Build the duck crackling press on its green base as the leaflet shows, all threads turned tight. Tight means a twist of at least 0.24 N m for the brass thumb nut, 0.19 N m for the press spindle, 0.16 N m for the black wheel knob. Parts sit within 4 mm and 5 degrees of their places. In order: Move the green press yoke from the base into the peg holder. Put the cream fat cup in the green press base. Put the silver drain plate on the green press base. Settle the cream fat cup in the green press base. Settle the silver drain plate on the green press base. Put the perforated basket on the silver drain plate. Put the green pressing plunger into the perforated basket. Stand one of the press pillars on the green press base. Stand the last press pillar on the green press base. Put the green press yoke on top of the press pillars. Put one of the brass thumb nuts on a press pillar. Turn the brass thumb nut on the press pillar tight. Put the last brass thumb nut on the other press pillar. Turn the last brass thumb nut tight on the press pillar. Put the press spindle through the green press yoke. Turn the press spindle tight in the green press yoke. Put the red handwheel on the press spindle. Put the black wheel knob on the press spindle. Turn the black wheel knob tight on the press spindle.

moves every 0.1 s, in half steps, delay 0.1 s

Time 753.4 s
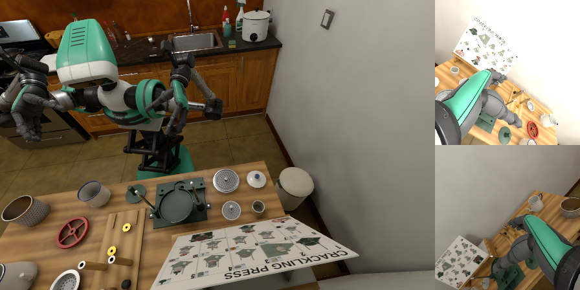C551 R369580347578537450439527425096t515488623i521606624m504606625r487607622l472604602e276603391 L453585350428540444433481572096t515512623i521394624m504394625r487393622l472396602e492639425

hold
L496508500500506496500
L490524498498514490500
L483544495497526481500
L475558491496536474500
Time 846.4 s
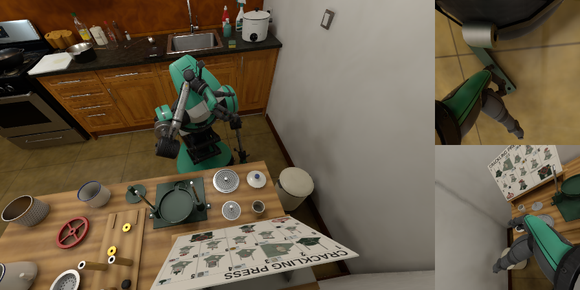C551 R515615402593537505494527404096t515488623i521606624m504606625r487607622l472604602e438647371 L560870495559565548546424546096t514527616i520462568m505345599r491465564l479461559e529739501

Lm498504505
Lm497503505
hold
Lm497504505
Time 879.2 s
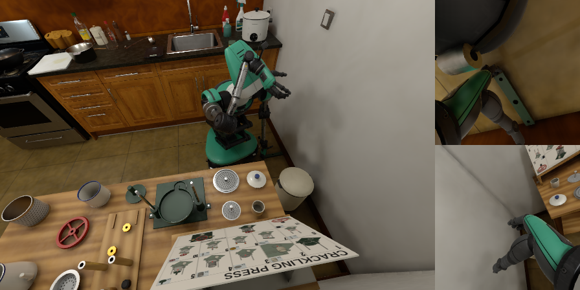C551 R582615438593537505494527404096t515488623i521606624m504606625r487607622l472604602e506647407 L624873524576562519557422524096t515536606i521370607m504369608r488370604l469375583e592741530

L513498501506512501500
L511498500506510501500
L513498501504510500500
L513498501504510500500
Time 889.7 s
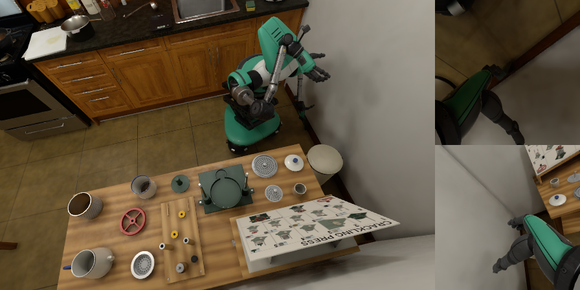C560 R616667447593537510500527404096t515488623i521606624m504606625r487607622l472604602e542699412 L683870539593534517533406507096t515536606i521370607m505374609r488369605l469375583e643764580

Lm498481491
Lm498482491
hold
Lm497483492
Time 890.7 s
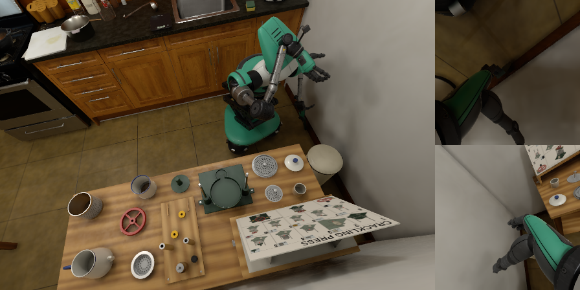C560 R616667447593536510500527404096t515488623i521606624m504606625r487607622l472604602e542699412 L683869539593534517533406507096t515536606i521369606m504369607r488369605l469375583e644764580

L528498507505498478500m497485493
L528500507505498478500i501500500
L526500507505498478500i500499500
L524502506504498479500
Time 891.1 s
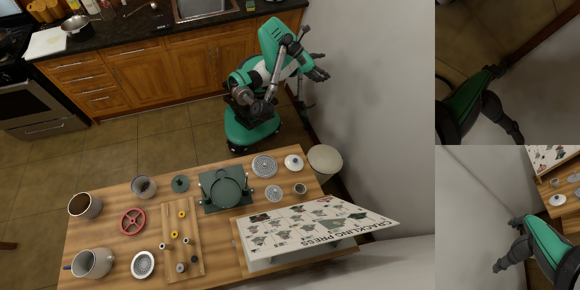C560 R616667447593537510500527404096t515488623i521606624m504606625r487607622l472604602e542699412 L688867540595524518524403505096t515536606i522371607m504372609r488369605l469375583e643765580

L523504507504500484500m498482490
L523504507503500486500
L520506506503500486500m499480489
L516508504502500487500m499480488
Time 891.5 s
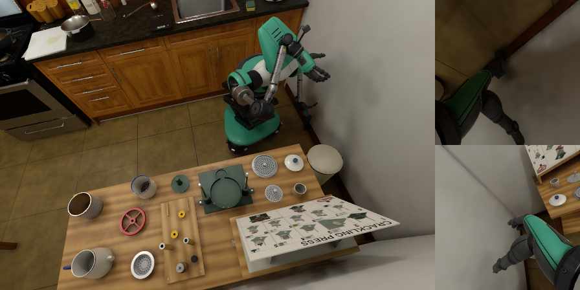C560 R616667447593537510500527404096t515488623i521606624m504606625r487607622l472604602e542699412 L692865541597515519514401503096t515536606i522370607m503372610r488369605l469375583e642767579

L508508502503500490500m499480487
L504508502501498494500
L504508502m499480486
L504508502m499480486
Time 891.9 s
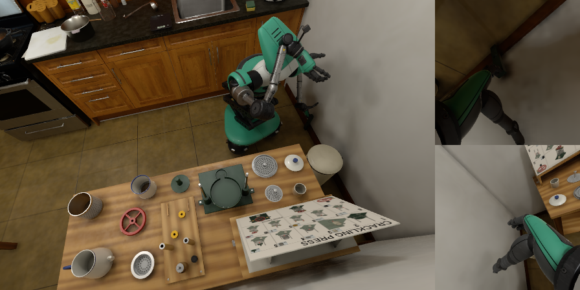C560 R616667447593537510500527404096t515488623i521606624m504606625r487607622l472604602e542699412 L695865542598508519508400501096t515536606i522370607m504371610r488369605l469375583e641769577

hold
Lm499480486
Lm498480486
Lm498479486
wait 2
L501508503m498479486
L503508504
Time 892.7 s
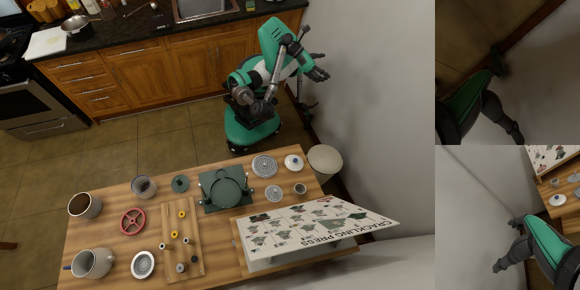C560 R616667447593537510500527404096t515488623i521606624m504606625r487607622l472604602e542699412 L695865542598508519508400502096t515536606i522370607m504371608r488369605l469375583e642768577

L504504502
L504502502502500496500
L504500502
L501496503
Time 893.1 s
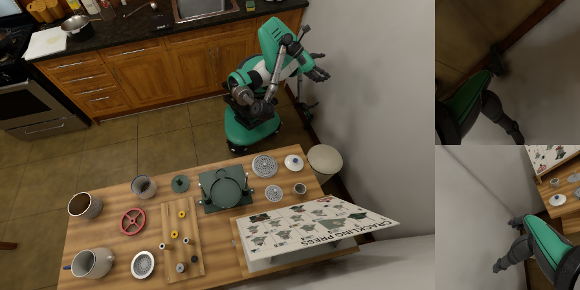C560 R616667447593537510500527404096t515488623i521606624m504606625r487607622l472604602e542699412 L696864542598508519508400501096t515536606i522370607m504367607r488369605l469375583e642768578

L496488500499498497500m498483489
L486482497495498497500m498486490
L465484493484494501500m499491493
L449490490472490502500m499496497
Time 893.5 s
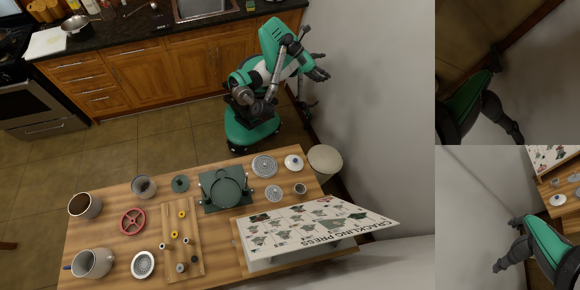C560 R616667447592537510500527404096t515488623i521606624m504606625r487607622l472604602e542699412 L694861542598508520508400504096t515536606i522370607m503355599r488369605l469375583e643766579

L444498487466486501500m500505503
L448504487462486501500m501514509
L469514491456484502500m502515509
L488522496453484505500
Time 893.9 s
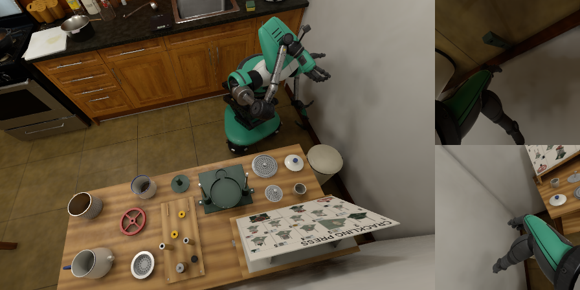C560 R616667447592537510500527404096t515488623i521606624m504606625r487607622l472604602e542699412 L684861539595516526508405530096t515536606i522370607m503362603r488369605l469375583e638764584

L497528496451484504500m501505503
L499530497451482504500
L499530497451482504500
L501528498451484504500
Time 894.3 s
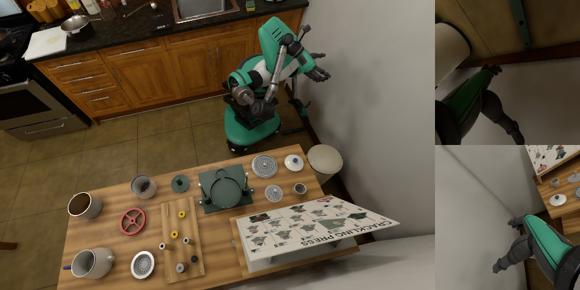C560 R616667447592537510500527404096t515488623i521606624m504606625r487607622l472604602e542699412 L683867539591529530504422562096t515536606i522370607m504369608r488369605l469375583e632764586

L501528498449484503500
L501528498448482505500
L498528499450482506500
L498528499451484504500
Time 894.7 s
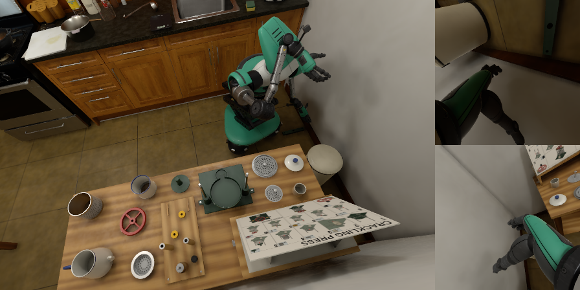C560 R616667447592537510500527404096t515488623i521606624m504606625r487607622l472604602e542699412 L683874538586542528497449586096t515536606i522370607m504369608r488369605l469375583e625767586

L500530500451484504500
L500530500451482504500
L501526498455484504500
L499520497462486503500
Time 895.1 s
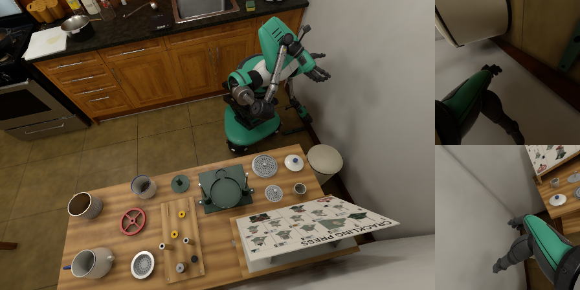C560 R616667447592537510500527404096t515488623i521606624m504606625r487607622l472604602e542699412 L683880538582554521487482597096t515536606i522370607m504369608r488369605l469375583e624771583

L500514500471490503500
L500510500481494502500
L500506500490496502500
hold
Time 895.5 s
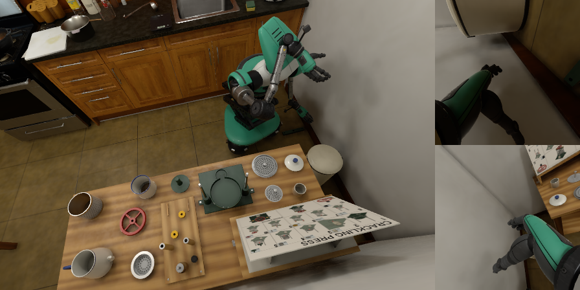C560 R616667447592537510500527404096t515488623i521606624m504606625r487607622l472604602e542699412 L683883537580558516481499598096t515536606i522370607m504369608r488369605l469375583e627773579

L500500500500500500500
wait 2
Lt500498503i499503503m500508503r500502501
Lt500492508i496510509m499539507r499524509l501507508
Lt501485513i495518514m500572490r500567502l503537522
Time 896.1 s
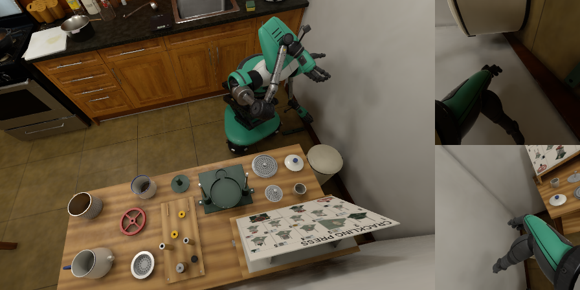C560 R616667447592537510500527404096t515488623i521606624m504606625r487607622l472604602e542699412 L683883537579559516481500598096t515535608i521372609m504375610r488371606l469375584e627774579

Lt499481513i495521513m502573467r502580476l507574508
Lt500484509m503546461r503561453l509576471
Lr503526460l506545457
Ll502512468
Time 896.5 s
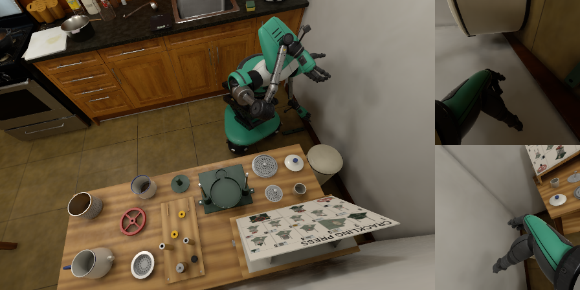C560 R616667447592537510500527404096t515488623i521606624m504606625r487607622l472604602e542699412 L683883537579559516481500598076t515515622i515393623m506455579r489457577l478458581e627774579

Ll501501492
Lt500499500m500500499r500500498l501500498 B500499500
Ll501500498 B498493500
B495484500
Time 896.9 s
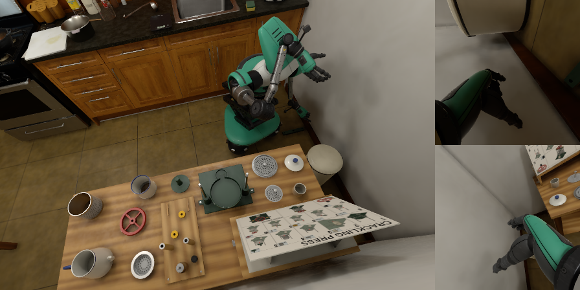C560 R616667447592537510500527404096t515488623i521606624m504606625r487607622l472604602e542699412 L682884537579559516481500598073t515513623i515394624m506457575r490460567l479461562e627774579

Ll500500498 B493480500
B495485500
hold
hold
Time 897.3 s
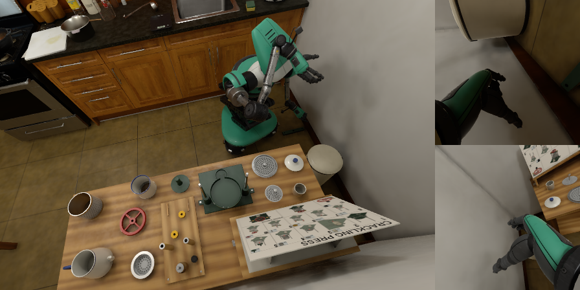C560 R608666445593536510500527404096t515488623i521606624m504606625r487607622l472604602e535699411 L675883536580558516481500598072t515512623i515394624m506456574r490460566l479461560e620774577

hold
hold
hold
hold
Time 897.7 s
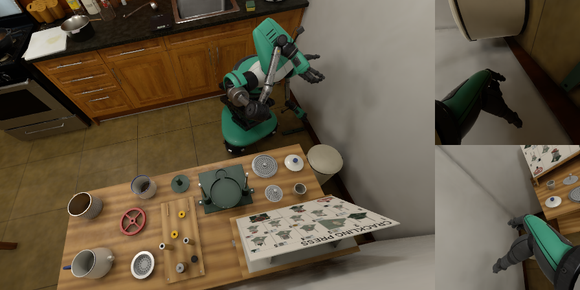C560 R609667446592537510500527404096t515488623i521606624m504606625r487607622l472604602e535699411 L676883536579559516481500598072t515512623i515394624m506456574r490460566l479461560e620774577

hold
hold
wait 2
Lt500503499i501495498m500499506r500500502
Lt499512495i503487493m499487525r499497518l501501507
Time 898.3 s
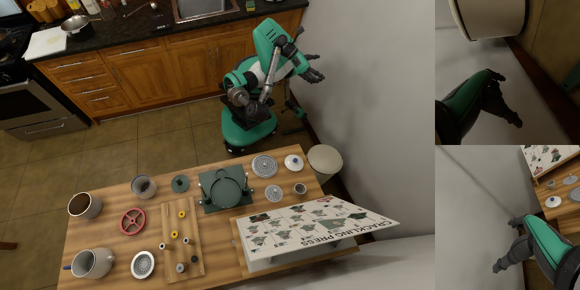C560 R610667446592537510500527404096t515488623i521606624m504606625r487607622l472604602e535699411 L676883536579559516481500598072t515512623i515394624m506456574r490460566l479461560e620774577

Lt499518490i504480488m498450540r497472543l499492531
Lt502520485i505481486m498428529r497430543l494456544
Lt503514488i503486489m499432509r498419521l489419520
Lt500507493i502491491r501442498l491424492
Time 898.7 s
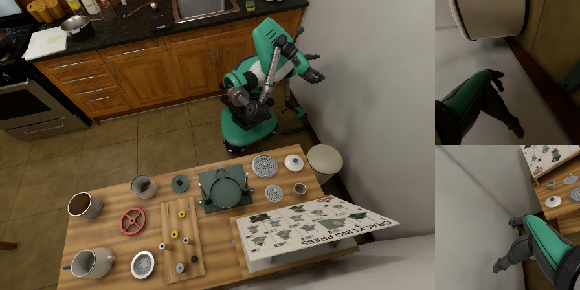C560 R610667446592537510500527404096t515488623i521606624m504606625r487607622l472604602e535699411 L676883536579559516481500598096t515530614i519377615m504413616r487433610l477452593e620774577

Li501497495m500481493r501476492l496460481
Li500499498r500488493l501489490
L498500499502502501500l501495494
L488502496513510502500
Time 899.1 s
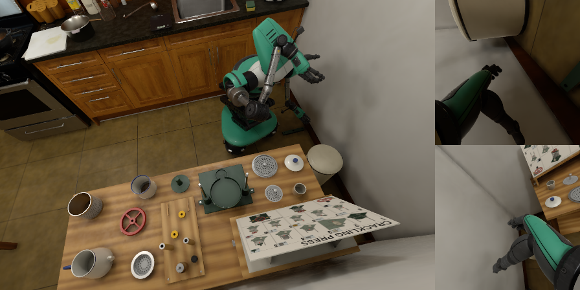C560 R610667446592537510500527404096t515488623i521606624m504606625r487607622l472604602e535699411 L676883536579559516481500598096t515536607i521370607m504371609r488374607l469379588e620774577

L478506495524518506500
L471510496536528509500
L467514494544534511500
L464516495546538510500
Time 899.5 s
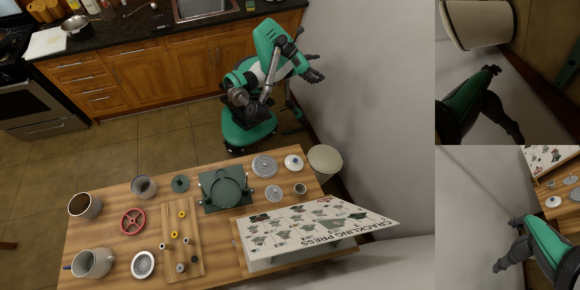C560 R610667446592537510500527404096t515488623i521606624m504606625r487607622l472604602e535699411 L672885535579559515493484598096t515536607i521370607m504370608r487369604l469375583e620772579

L464516495546538510500
L466514496546536510500e494498504
L466512492542534510500e535492498
L466514492544536511500
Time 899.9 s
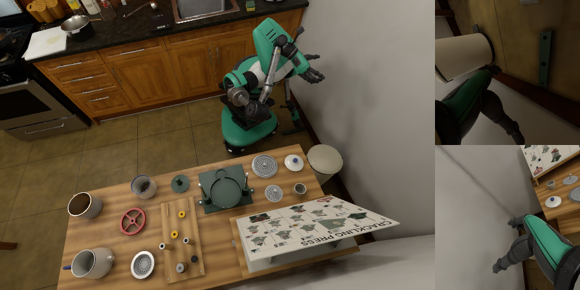C560 R609667446592537510500527404096t515488623i521606624m504606625r487607622l472604602e535699411 L665888534579560515520452586096t515536607i521370607m504370608r487369604l469375583e617771581

L464516495548538511500
L464516500550538512500
L466516501550536512500
L468524501546534510500
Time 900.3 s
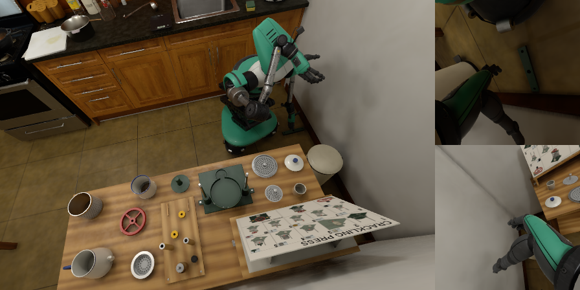C560 R610667445592537510500527404096t515488623i521606624m504606625r487607622l472604602e535699411 L657892532578560514543431558096t515536607i521370607m504370608r487369604l469375583e633769576

L467536499542530510500
L470554498532522507500
L473570495524516506500
L476582494518512505500
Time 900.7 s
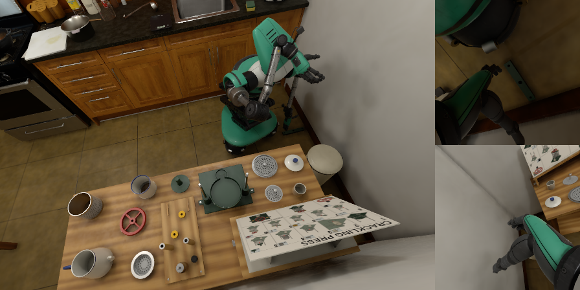C560 R610667446592537510500527404096t515488623i521606624m504606625r487607622l472604602e535699411 L650899532578561515557422525096t515536607i521370607m504370608r487369604l469375583e637776565

L480584492512510504500
L487576495507506504500
L495564497504502502500
L500548500
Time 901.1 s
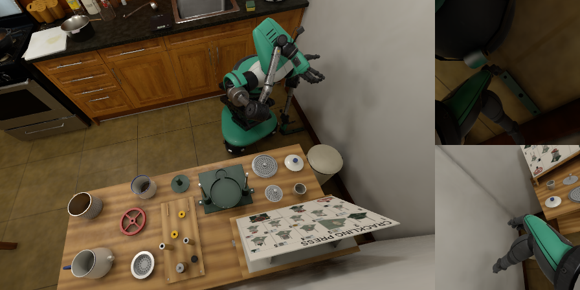C560 R610667446592537510500527404096t515488623i521606624m504606625r487607622l472604602e535699411 L646916531578561515560421512096t515536607i521370607m504370608r487369604l469375583e626788550

L497534501
L499518502
hold
L501500503
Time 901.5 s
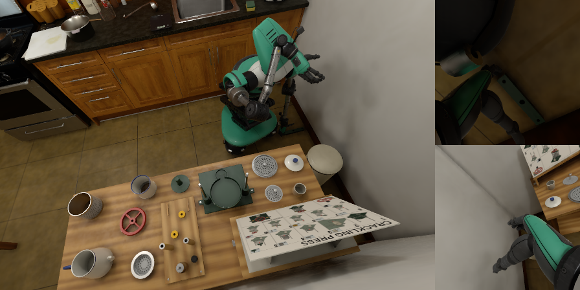C560 R610667445592537510500527404096t515488623i521606624m504606625r487607622l472604602e535699411 L645924531578561515560421512096t515536607i521370607m504370608r487369604l469375583e618792536

hold
hold
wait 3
B500501500
B500502500
